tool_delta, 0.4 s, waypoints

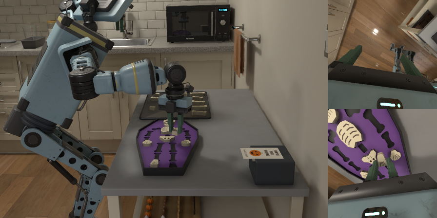R 27 486 1251, -1 100 1, 89 1 -46, 25. L -276 234 2311, 0 100 0, 32 0 -95, 110. Base. Camera 555, -1 31 95, 100 3 0

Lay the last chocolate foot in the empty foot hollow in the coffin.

R366557500500499461496 L500500500 B500500500
